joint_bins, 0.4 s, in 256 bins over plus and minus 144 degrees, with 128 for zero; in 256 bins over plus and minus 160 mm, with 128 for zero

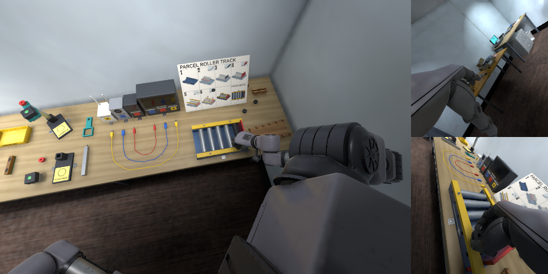R joints -57 28 114 -11 -22 41, 169 -380 95, 0 0 -100, 100 -7 0, 21, tips 15 28 124, 22 64 125, 5 64 125, -12 43 55, -28 40 51. L joints 20 10 80 -54 -109 75, 436 495 297, -26 37 -89, 11 -91 -41, 96, tips 15 12 123, 26 -105 124, 5 -106 125, -16 -106 122, -40 -102 103. Torso joints 636. Base. Head -60 68. Camera 188 -49 924, 19 -32 -93, -87 -50 0

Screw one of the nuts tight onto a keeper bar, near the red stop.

130 126 126 130 129 125 17 128 128 128 128 128 128 128 128 128 128 128 128 128 128 128 128 128 128 128 128 128 255 128 128 128 128 128 128 128 128 128 128 128 128 128 128 128 128 128 128 128 128 128
